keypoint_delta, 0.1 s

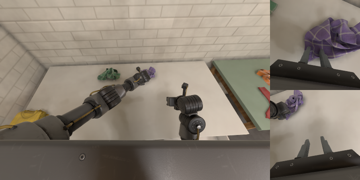R 231 566 291, 0 85 53, 100 0 0, 38. L 44 711 549, -8 87 49, 98 0 18, 31. Base. Head 0 57. Camera 1527, 0 84 54, 100 0 0

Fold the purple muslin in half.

R500500501499501500499501500 L499504501494501498503500499 B500500500
